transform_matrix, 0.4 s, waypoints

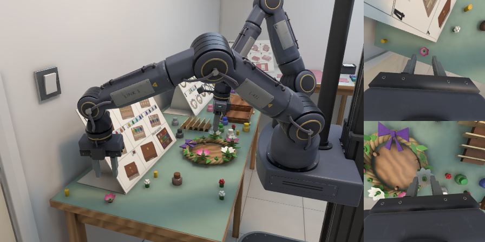R 364 -69 81, 13 3 -99, 26 -97 0, 30. L 566 431 103, 4 -13 -99, -96 -29 0, 39. Base. Camera 111 1046 549, 32 -88 -36, -94 -34 -1
right matrix: 0.957 0.257 0.132 0.364 0.255 -0.966 0.032 -0.069 0.136 0.003 -0.991 0.081; gripper: 0.030
left matrix: 0.288 -0.957 0.039 0.566 -0.948 -0.291 -0.132 0.431 0.138 0.001 -0.990 0.103; gripper: 0.039
base: 0.000 0.000 0.000

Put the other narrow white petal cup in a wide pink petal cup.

right matrix: 0.955 0.263 0.135 0.364 0.260 -0.965 0.036 -0.069 0.139 0.001 -0.990 0.077; gripper: 0.028
left matrix: 0.285 -0.958 0.033 0.566 -0.951 -0.287 -0.116 0.431 0.120 0.001 -0.993 0.099
base: 0.000 0.001 0.000
